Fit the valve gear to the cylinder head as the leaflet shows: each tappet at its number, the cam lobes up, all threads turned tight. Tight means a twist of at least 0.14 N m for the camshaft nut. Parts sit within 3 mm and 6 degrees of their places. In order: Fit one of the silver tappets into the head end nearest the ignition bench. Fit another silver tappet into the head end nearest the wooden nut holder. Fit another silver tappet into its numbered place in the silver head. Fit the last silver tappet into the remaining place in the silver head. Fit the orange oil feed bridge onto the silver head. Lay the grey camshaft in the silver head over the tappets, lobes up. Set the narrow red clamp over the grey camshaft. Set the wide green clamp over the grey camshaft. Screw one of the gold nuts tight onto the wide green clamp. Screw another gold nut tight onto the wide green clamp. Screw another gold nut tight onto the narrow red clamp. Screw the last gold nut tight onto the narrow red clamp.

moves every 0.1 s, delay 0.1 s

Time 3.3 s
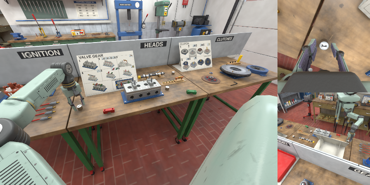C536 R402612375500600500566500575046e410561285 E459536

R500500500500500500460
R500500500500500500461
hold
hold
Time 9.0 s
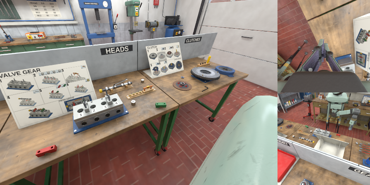C537 R363569296500600500487500599000e407539223 E459537

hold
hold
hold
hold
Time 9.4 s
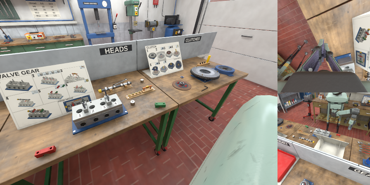C537 R363569296500600500486500599000e407540224 E459536

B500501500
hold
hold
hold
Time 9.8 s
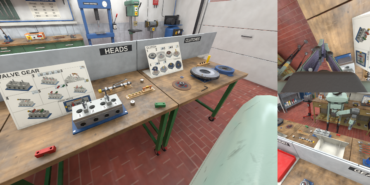C536 R363569296500600500486500599000e407540224 E459536

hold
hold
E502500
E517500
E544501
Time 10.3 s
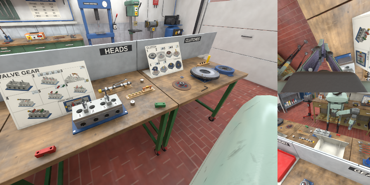C536 R363569297500600500487500599000e407540225 E460536

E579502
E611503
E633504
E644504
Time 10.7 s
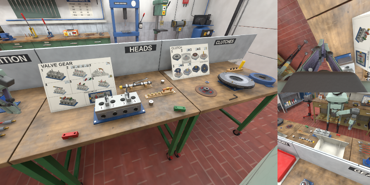C537 R385569329500600500512500599000e409539248 E474537

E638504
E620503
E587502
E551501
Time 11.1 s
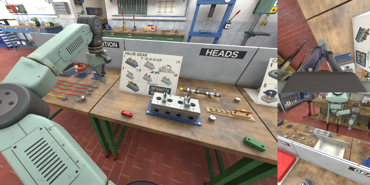C538 R467569378500600500569500572000e438539298 E511538

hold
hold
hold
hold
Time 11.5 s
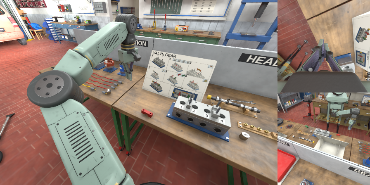C538 R486569380500600500577500563000e447539305 E518538

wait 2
B501501500
B505507500
B511516500
B517525500
